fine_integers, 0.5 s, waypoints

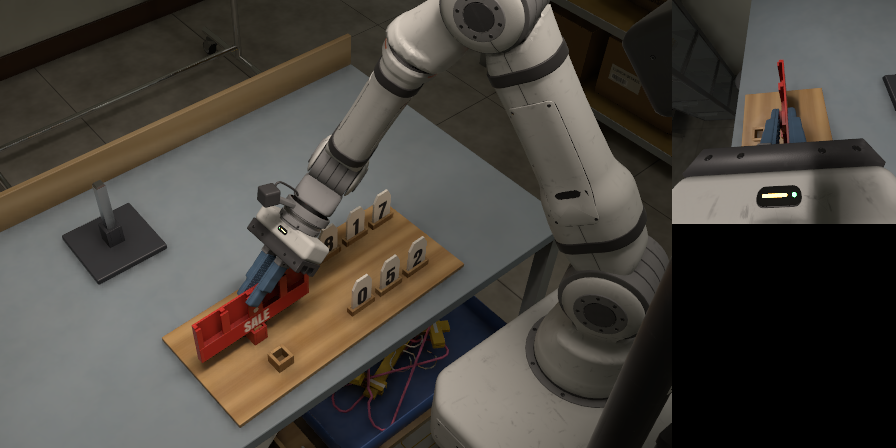R 415 318 937, -5 74 -67, 100 5 -1, 11. Base. Camera -251 692 1872, 54 -43 -72, -62 -79 1
41476,31827,93653,-16747,-17541,-7347,1085,0,0,0

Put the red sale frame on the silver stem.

41561,31843,96635,-16756,-17538,-7370,33,0,0,0
